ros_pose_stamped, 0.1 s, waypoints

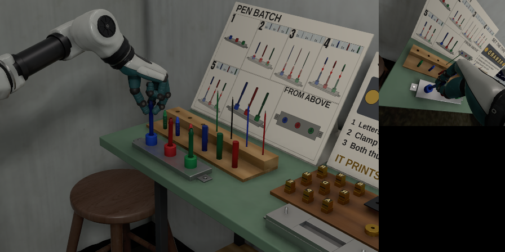R 487 -343 100, 4 -3 -100, 85 -52 5, 0, tips 16 39 124, 24 51 126, 7 56 125, -10 43 56, -22 41 52. Base. Camera -444 -1088 579, 75 52 -40, 57 -82 0
pose: {position: {x: 0.4870, y: -0.3427, z: 0.0996}, orientation: {x: 0.872, y: 0.490, z: 0.011, w: 0.022}}
gripper: {position: 0.0000}
thumb: {thumb_x: 0.0157, thumb_y: 0.0391, thumb_z: 0.1240}
index: {index_x: 0.0240, index_y: 0.0507, index_z: 0.1258}
middle: {middle_x: 0.0066, middle_y: 0.0559, middle_z: 0.1253}
ring: {ring_x: -0.0099, ring_y: 0.0430, ring_z: 0.0563}
little: {little_x: -0.0217, little_y: 0.0412, little_z: 0.0517}
base: {forward: 0.0000, left: 0.0000, turn_left: 0.000}

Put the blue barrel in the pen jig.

pose: {position: {x: 0.4861, y: -0.3416, z: 0.0857}, orientation: {x: 0.873, y: 0.486, z: 0.012, w: 0.023}}
gripper: {position: 0.0004}
thumb: {thumb_x: 0.0147, thumb_y: 0.0481, thumb_z: 0.1210}
index: {index_x: 0.0234, index_y: 0.0481, index_z: 0.1242}
middle: {middle_x: 0.0056, middle_y: 0.0489, middle_z: 0.1213}
ring: {ring_x: -0.0100, ring_y: 0.0433, ring_z: 0.0561}
little: {little_x: -0.0217, little_y: 0.0422, little_z: 0.0507}
base: {forward: 0.0002, left: 0.0001, turn_left: -0.001}
